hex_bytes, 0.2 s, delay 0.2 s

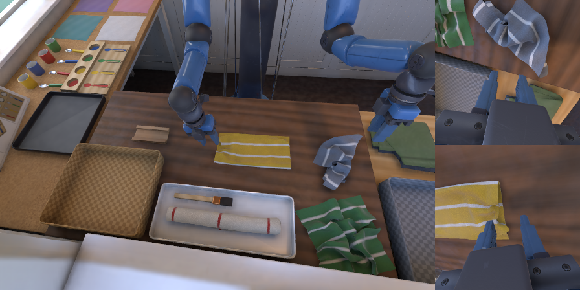R -70 663 389, 25 97 -3, -96 25 11, 40. L 432 557 334, -2 98 -21, 11 21 97, 31. Base. Camera 1540, -6 87 49, 100 6 0

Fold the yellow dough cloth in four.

7FE6F280374A80E819694800800800800800800AB2800800800
